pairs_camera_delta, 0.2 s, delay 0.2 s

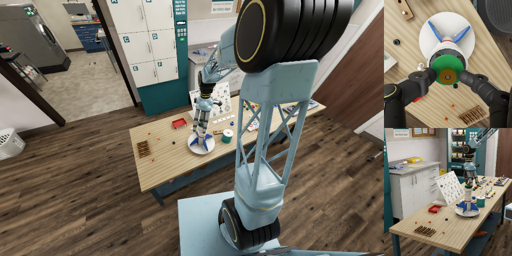R 75 -60 854, 0 69 73, -27 70 -66, 33, tips 0 -30 176, 30 109 169, 0 26 178, -30 114 166. Base. Camera 877, 0 -68 -74

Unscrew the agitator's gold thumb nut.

position x=-2 y=+0 z=+0 rotation rx=+0.0 ry=+27.6 rz=+29.9 grip=+1 thumb thumb_x=+0 thumb_y=-1 thumb_z=+0 index index_x=+0 index_y=+11 index_z=-8 middle middle_x=+0 middle_y=+1 middle_z=+0 ring ring_x=+0 ring_y=+10 ring_z=-8 | base forward=+0 left=+0 turn_left=+0.0
